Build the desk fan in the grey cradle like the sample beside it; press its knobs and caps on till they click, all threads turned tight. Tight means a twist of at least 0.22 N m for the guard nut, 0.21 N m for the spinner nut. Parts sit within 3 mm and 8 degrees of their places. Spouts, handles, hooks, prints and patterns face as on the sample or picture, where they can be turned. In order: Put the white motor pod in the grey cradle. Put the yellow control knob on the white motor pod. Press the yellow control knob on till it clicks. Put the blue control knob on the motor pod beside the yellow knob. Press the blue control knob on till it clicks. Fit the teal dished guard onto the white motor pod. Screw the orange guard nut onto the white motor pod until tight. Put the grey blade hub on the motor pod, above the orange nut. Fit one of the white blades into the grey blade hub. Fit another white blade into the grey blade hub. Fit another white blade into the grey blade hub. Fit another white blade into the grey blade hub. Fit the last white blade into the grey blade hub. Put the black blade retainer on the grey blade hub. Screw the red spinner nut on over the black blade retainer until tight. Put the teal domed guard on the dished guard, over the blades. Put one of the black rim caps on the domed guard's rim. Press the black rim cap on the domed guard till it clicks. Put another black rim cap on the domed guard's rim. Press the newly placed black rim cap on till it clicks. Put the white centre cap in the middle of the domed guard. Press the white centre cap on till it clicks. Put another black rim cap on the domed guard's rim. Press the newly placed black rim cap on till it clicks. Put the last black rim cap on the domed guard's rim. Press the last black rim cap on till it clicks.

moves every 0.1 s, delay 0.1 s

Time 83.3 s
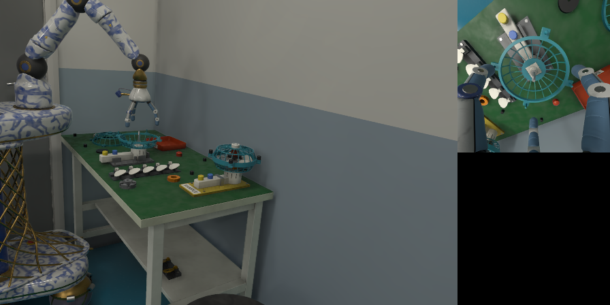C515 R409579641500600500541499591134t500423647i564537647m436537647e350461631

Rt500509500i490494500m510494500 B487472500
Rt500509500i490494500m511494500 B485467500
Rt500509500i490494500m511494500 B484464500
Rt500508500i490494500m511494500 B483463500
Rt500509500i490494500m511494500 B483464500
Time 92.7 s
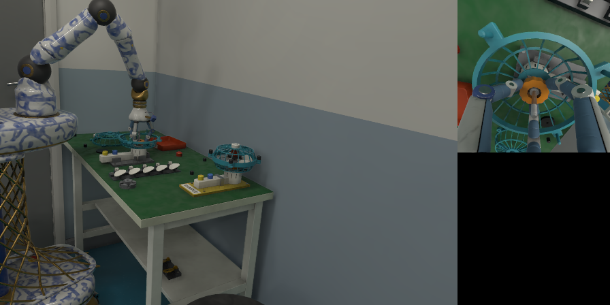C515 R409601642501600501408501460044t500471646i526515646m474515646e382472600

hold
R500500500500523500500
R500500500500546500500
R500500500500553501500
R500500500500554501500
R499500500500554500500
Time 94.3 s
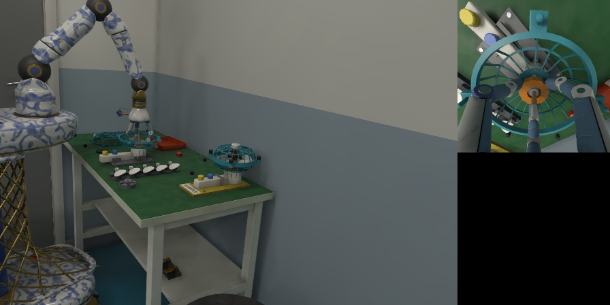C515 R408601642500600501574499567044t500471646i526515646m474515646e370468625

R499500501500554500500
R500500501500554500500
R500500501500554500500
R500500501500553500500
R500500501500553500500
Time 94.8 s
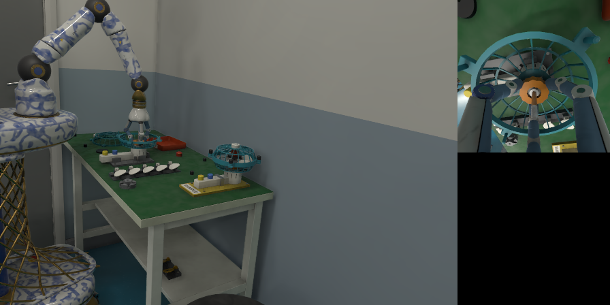C515 R408601642500600500598500481044t500471646i526515646m474515646e366469633

R500500501501554500500
R501500501501554500500
R501500501500554500500
R501500501500553500500
R501500500500553500500
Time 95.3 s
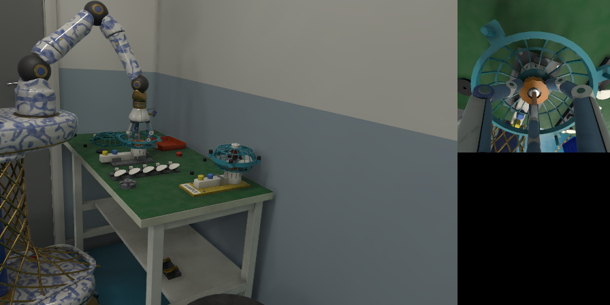C515 R408601643500600501534501406044t500471646i526516646m473515646e362471642

R501500500500554500500
R501500500500554500500
R501500500500553500500
R500500499500554500500
R500501499500554500500
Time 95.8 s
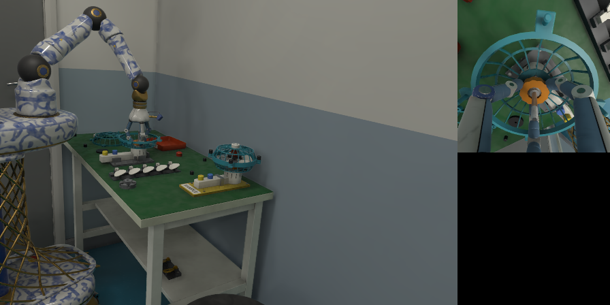C515 R408601643500600501430501429044t500472646i526516646m474516646e356477652

R500501499500554500500
R500500499500550500500
R500500500500531500500
R500500500500511500500
hold
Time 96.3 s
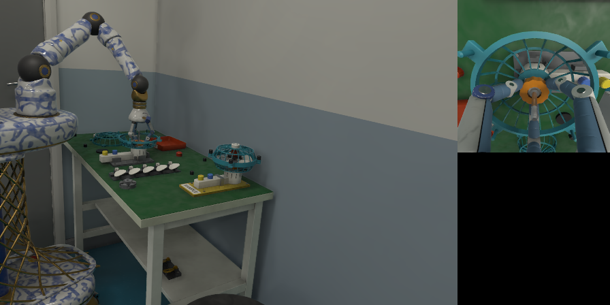C515 R408602642501600501401501489044t500471646i526515646m474516646e353481658

hold
R500500500500498500500t500515495i480489491m520488491
R500499500500496500500t500505499i493496498m507496498
R500499500499490500500t500499500i501500500m500501500
R499498499499481501500i501500500m499501500
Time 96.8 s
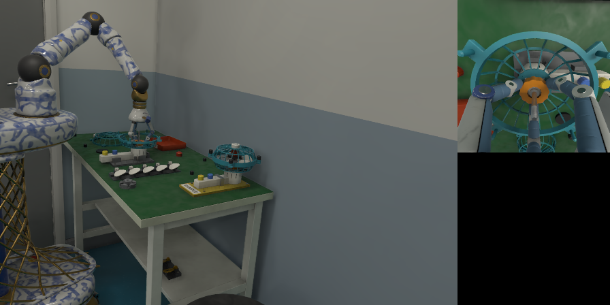C515 R408601642501600501401501485045t500470646i527516646m473516646e353481658

R499498499500466501500t500499500i501500500m499501500
R499498500500453500500t500499500i501501500m499501500
R500498500500447500500t500494500i505503500m496503500e506490487
R500499500500446500500t500492500m495503500
R500500499501446500500t500494500m496502500
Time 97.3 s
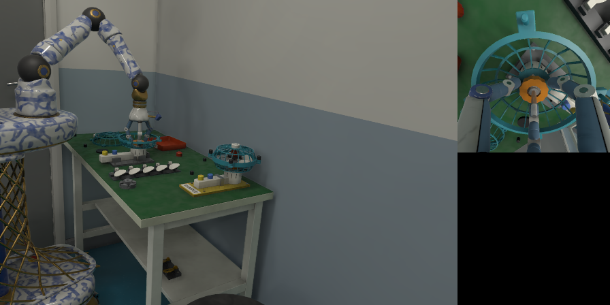C515 R408601642500600500448500415058t500463646i532519646m468519646e356476651

R500499499501446500500t500498500
R500499500500446500500
R500500501500446500500
R500500500500446500500
R500500499500446500500
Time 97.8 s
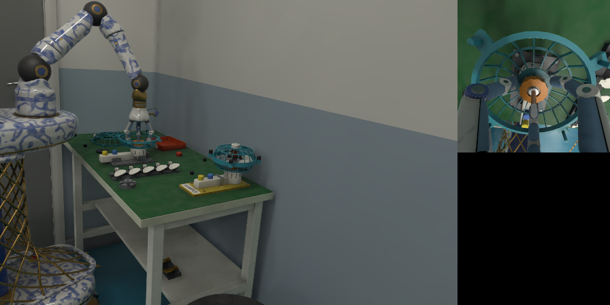C515 R408601642500600500537500407061t500461646i533520646m466520646e360472643

R500499500500446500500
R500499500500446501500
R500500500500446501500
R500500500501447500500
R500500500501447500500
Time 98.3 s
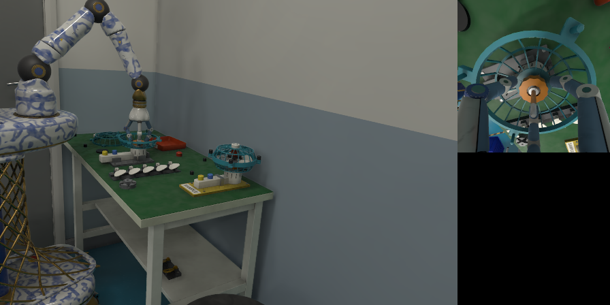C515 R408601642500600500599500485061t500461646i533520646m466520646e365469634

R500500500500447500500
R500500500500446500500
R500499500500446500500
R500499500500447500500
R500500500500447500500
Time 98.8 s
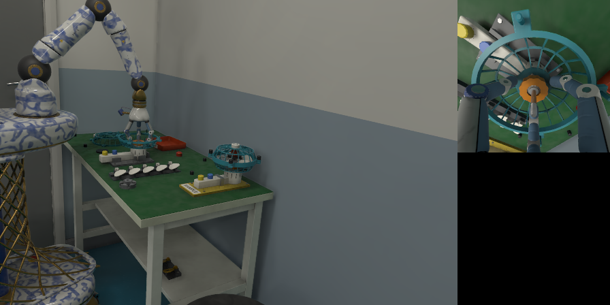C515 R408600642500600500556499583061t500461646i533520646m466520646e371467623

R500500500500447500500
R500500499500447500500
R500500500500446500500
R500500500500446500500
R500500500500447500500
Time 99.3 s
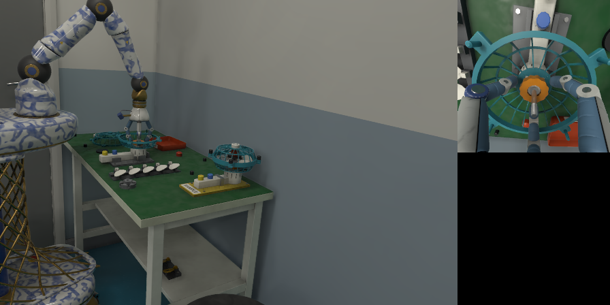C515 R408601642500600500457500590061t500461646i533520646m466520646e375468614

R500500500500447500500
R500500500500447500500e508503487
R499500500500447500500
R499500500500447500500
R500500500500446500500
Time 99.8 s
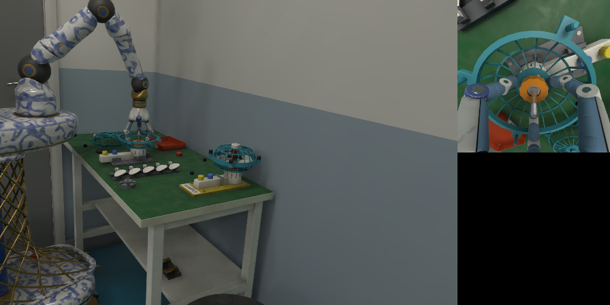C515 R408601642500600500402500521061t500461646i533520646m466520646e379470608

R500500499500446500500
R500500500501450500500
R500499500501469500500
R500500500500490500500
hold
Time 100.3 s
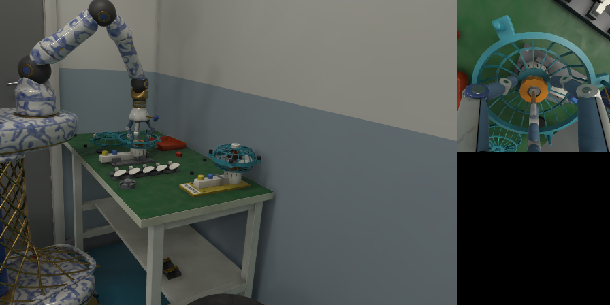C515 R408601642500600500417500445061t500461646i533520646m466520646e383473599

hold
Rt500502500i498499500m502499500
R500501500t500508500i493496500m507496500
Rt500512500i490494500m510494500
Rt500512500i490494500m510494500
Rt500503500m504498500
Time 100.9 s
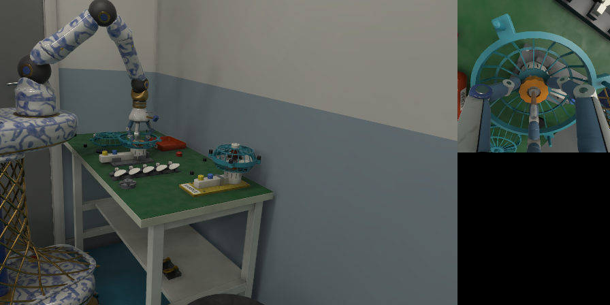C515 R408601642500600500416500445047t500469647i527516647m472516647e383473599

Rt500507497i491494496m510494496
Rt500516493i481489490m520488490
Rt500523490i473485485m527484485
R500500500500504500500
R500500500500522500500t500521491
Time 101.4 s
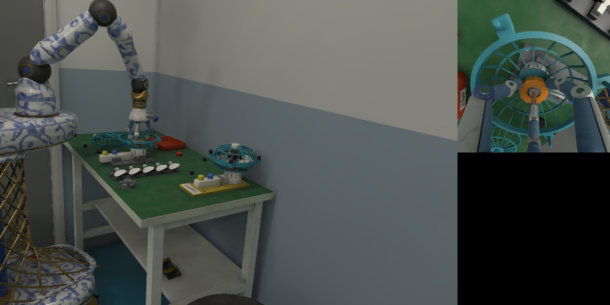C515 R408601642500600500416500446044t500470646i526515646m474515646e383473599

R500500500500541500500
R499500500500551500500
R499500500500553500500
R500500500500552500500
R500500500500552501500
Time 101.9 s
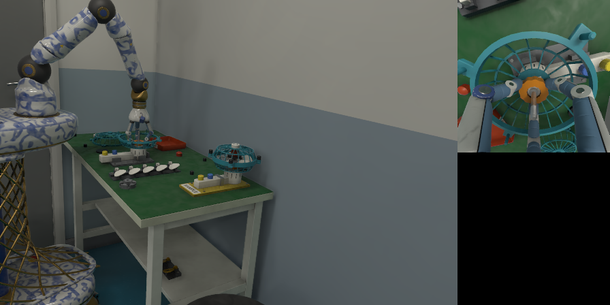C515 R408601642500600501406500534044t500471646i526515646m474515646e379470608

R500500500500552501500
R499500501499552500500
R499500501499552500500
R500500500500552500500
R500500500500552500500
